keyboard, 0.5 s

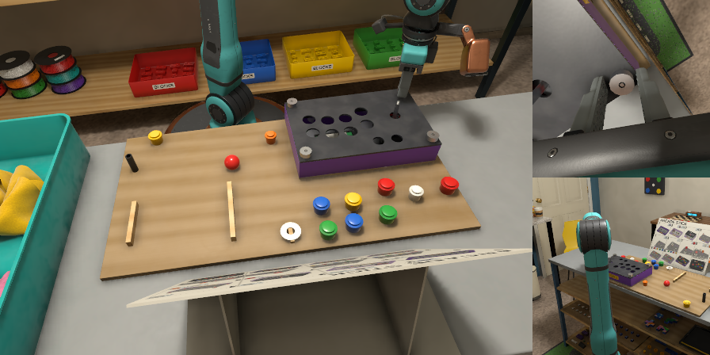R 297 523 725, -1 100 0, 32 0 95, 32. Camera 610, -4 75 66, 100 6 0

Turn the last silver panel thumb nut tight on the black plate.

> r1 q52
